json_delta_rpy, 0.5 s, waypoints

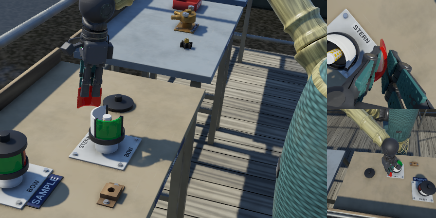R 717 -78 135, 8 2 -100, 57 -82 3, 12. Camera 272 935 722, 20 -84 -50, -96 -27 8

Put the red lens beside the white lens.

{"arm": {"position": {"x": -73.9, "y": -4.6, "z": 40.8}, "rotation": {"roll": 1.9, "pitch": 2.7, "yaw": -43.5}, "grip": 0.06}}
